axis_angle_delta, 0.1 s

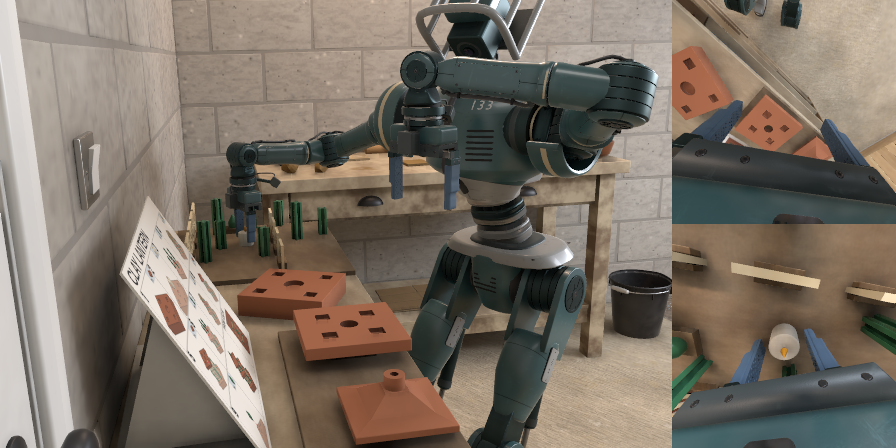R 335 -518 38, 1 -1 -100, 14 99 0, 56. L 404 159 246, 0 0 -100, 0 100 0, 110. Base. Camera 1225 907 479, -62 -74 -24, -76 65 -3

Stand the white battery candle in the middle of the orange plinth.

right position: 0.0 0.0 0.0; gripper: 3.3
base: 0.0 0.0 0.0
